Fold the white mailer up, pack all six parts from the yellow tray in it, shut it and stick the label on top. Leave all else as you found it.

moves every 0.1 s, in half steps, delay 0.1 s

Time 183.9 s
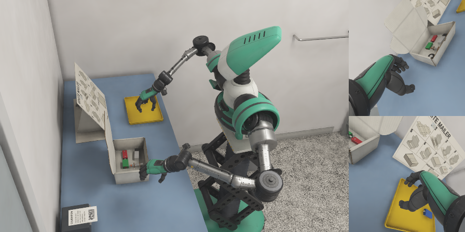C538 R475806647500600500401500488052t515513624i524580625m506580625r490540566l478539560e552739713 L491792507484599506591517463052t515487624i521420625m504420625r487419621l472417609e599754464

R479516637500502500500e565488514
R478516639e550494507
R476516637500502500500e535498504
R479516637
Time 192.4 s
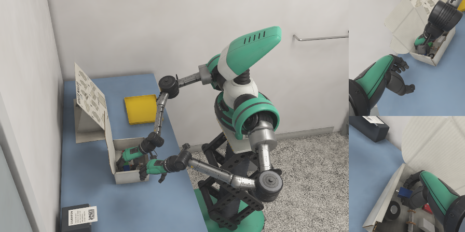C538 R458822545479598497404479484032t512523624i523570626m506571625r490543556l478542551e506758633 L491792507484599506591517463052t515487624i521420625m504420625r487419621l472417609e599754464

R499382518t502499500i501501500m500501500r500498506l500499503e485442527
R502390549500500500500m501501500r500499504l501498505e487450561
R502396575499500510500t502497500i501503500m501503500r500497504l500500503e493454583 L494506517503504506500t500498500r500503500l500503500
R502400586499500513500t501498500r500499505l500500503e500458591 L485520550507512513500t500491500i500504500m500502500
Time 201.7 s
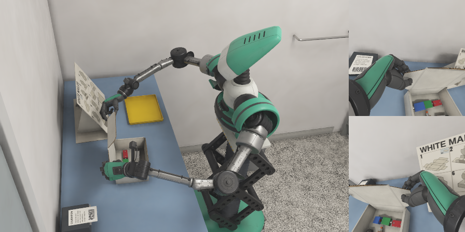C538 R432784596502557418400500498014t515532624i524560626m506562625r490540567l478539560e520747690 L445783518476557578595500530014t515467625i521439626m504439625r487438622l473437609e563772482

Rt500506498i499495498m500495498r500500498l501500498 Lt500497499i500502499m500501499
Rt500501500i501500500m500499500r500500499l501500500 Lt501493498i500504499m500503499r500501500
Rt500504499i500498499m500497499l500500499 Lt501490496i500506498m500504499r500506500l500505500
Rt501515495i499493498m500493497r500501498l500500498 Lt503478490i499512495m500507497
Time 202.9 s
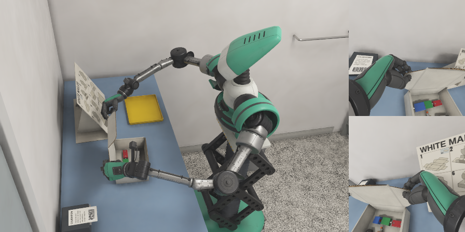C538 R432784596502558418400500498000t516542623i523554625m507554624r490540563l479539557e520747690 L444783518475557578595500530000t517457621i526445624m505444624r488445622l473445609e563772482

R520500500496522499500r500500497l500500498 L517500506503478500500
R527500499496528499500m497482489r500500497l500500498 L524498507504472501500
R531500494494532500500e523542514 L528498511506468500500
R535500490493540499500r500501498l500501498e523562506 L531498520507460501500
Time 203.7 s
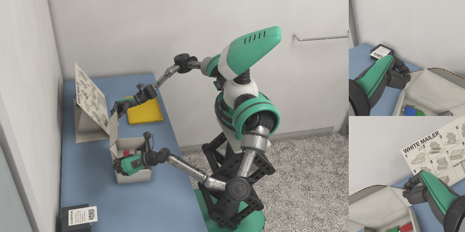C538 R441784594460551424412501547000t515542623i522554625m506554624r490541558l478541552e526758693 L453782522438551559569499573000t515456621i519445624m504445623r488445622l473445609e576779480

R527500456490552504500 L513504547508446506500
R521502453490552504500t504534480i497480490m498484491r500502499 L506506548507446507500i501520491m500506498
R517502452492550506500e459548394 L499506550504448507500
R511502449493548504500e467546386 L493504550504452507500e451530592
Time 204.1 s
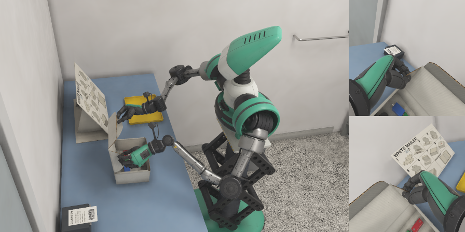C538 R445783588432545442435502576000t516541623i523554625m507553624r490543556l478541551e520769679 L455782529417545533537498593000t516457622i520444624m504445623r488448620l473445609e573792495

R508500455496538504500e483546395 L493502544503462506500i499522489m500507497r500501500
R506500469497520503500e497530435 L494500531503482503500
hold
R504500487
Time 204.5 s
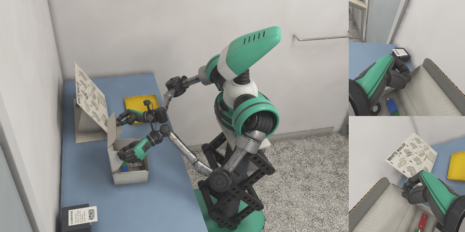C538 R445783584419542459456502590000t517541623i524554625m507554624r490543556l478541551e516777661 L453782533410541513513498599000t517458622i519443625m503444624r488448621l473445609e565797510

hold
R507504487499492499500 L504506513
R517508486499490499500 L513510510501508499500
R528514489499488499500e518522510 L525516511503510500500
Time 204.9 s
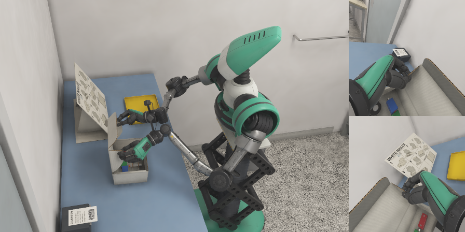C538 R446784584419541459455502590000t517541623i524554625m507554624r490543556l478541551e516777660 L454782534410541513513498599000t516458622i519443625m503443624r488448621l473445609e565797510

R540520491497488500500e531536514 L535522513504512501500
R547526496497488500500e538540518 L542528517
R547534498497488500500e544540521 L544536515504512499500
R545542500496488499500e548540523 L542544514504512499500t504470483i500524489m501510496r500501500
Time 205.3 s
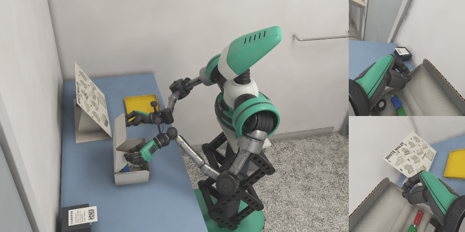C538 R454787585420539455452503588000t517541623i524555625m508555624r490543556l478541551e521783663 L462785534409539516517497599000t516458622i519442625m503443624r488448621l473445609e572799507

R541550501497488497500e551538525 L540552511504512499500
R535556504499488499500i495481491m497481489e552536527 L535556507504512499500i500522490m501509496r500504498
R531560508500488497500e551528531 L531558503504512499500t503470483i498523489r500502499
R523554508499488496500t502523489i497489495m498489494 L524552499503512497500
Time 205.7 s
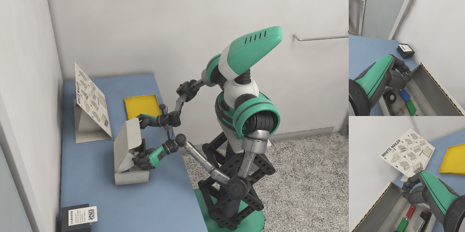C538 R462794587421536450448504585000t516541623i525554625m507554625r490543556l478541551e531790668 L471793534409536522522496598000t516458622i520443624m504443625r488451620l473445609e584800502

R510534504t500504499i499499500m501499500 L510532499
Rt501501500i500502501m501502501
Rt501500499i500503500m501503500
Rt500500499i500502500m501504500
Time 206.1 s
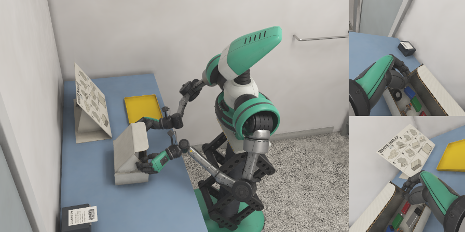C538 R465799588423536447445505583002t516538624i525555625m507555625r490543556l478541551e536792672 L473798534410535525525495597000t514458622i520444624m504443625r488451620l473445609e590800499

Rt499499500i499502500m501504500
Rt499492500i500507500m501507500r500498502l500499502
Rt499491500i500509500m499507500r500499504l501497503
Rt499493500i499510499r500498507l501498505
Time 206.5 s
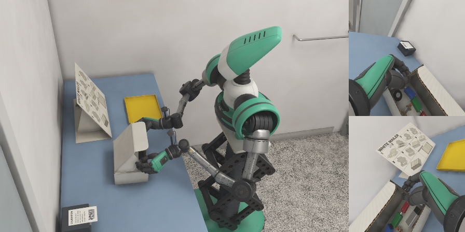C538 R465800588424537446444505583012t516534624i525561625m508561625r490542557l478541552e536792673 L473798534410536525525495597000t514458622i520444624m504443625r488451620l473445609e590800499

Ri499503500
R503500500t500499501i499499501r500500504
R511500503i500497501r500500502l500500502
R531504508r500500502e520510508 L500508503
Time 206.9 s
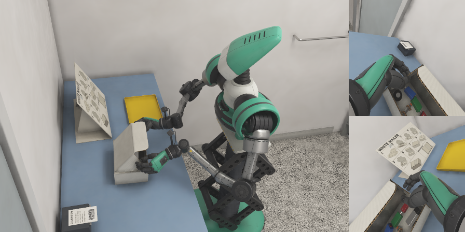C538 R465800588424537446444505583021t515529624i524566625m507565625r490541563l479539557e536792673 L473798534410536525525495597000t514458622i520444624m504443625r488451620l473445609e590800499

R562506517l500500502e547520518
R571500537507492493500t500496500i500504500m500504501r500500502
R540480568524468479500t500491500i500508500m500508501r500499501l500500501
R500462585537448466500t500496500i500504500m500503500r500499501
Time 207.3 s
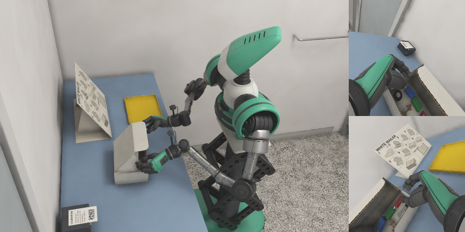C538 R477800593428542444440505580025t515527625i524567626m507567625r490541565l478539559e543794678 L473798534410536525525495597000t514458622i520444624m504443625r488451620l473445609e590800499

R480450576544438462500t500494500i500506500m500506500e503372616 Lt506470483i500520491m500510495
R473444552548436463500t500500499i500501500m499500500e495390574
R469430506554432469500t500494500i500506500m500506500
R465416459559428474500t500499500i500501500m500501500
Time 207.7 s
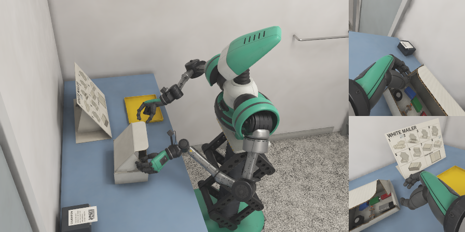C538 R474792607469575441413502549036t515522624i524572626m506572626r490540566l478539559e543770700 L473798534410536525525495597000t515458622i521444624m503444624r488451620l473445609e590800499

R464416428562426477500t500494500i500506500m500506500
R467424414561428479500t500499500i500501500m500501500
R474448398551446483500t500493500i500506500m500506500
R480476384537466489500t500498500i500501500m500501500
